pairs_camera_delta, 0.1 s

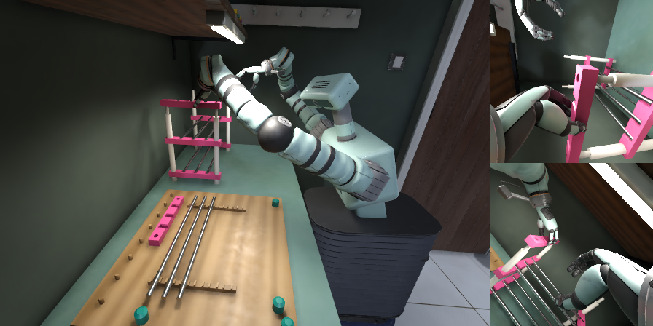R -7 -311 957, -46 83 33, -88 -37 -29, 43, tips 9 10 104, 18 66 105, 3 66 105. L -179 -227 857, -62 57 53, -15 58 -80, 26, tips 14 -23 106, 19 -62 108, 2 -62 110. Base. Camera 512, 4 -90 -42

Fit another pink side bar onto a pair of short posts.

R: position x=+0 y=+0 z=+0 rotation rx=+0.1 ry=+0.0 rz=+0.1 thumb thumb_x=+0 thumb_y=+0 thumb_z=+0 index index_x=+0 index_y=+0 index_z=+0 middle middle_x=+0 middle_y=-1 middle_z=+0 | L: position x=+0 y=+7 z=+4 grip=-15 thumb thumb_x=+0 thumb_y=-15 thumb_z=-4 index index_x=+0 index_y=+6 index_z=+0 middle middle_x=+1 middle_y=+7 middle_z=-1 | base forward=+0 left=+0 turn_left=+0.0
